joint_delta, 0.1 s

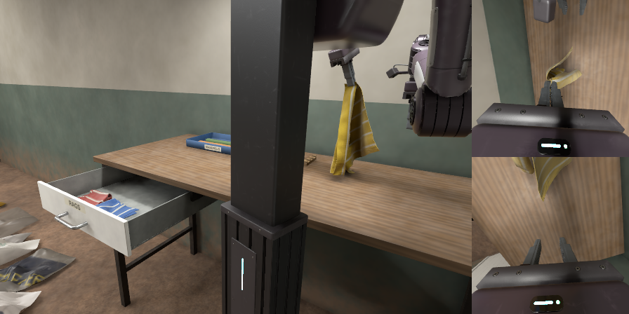R joints 0 5 -24 117 10 -115 -74, 397 -110 1068, 0 0 -100, 100 -3 0, 37. L joints 104 45 -103 138 -71 -17 94, 388 92 1184, 36 -18 -92, -93 -8 -35, 2. Torso joints 943. Base. Camera -515 -378 1202, 62 73 -28, 76 -65 0

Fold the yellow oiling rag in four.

R498500500500500503500500 L602412486531453585623498 T502
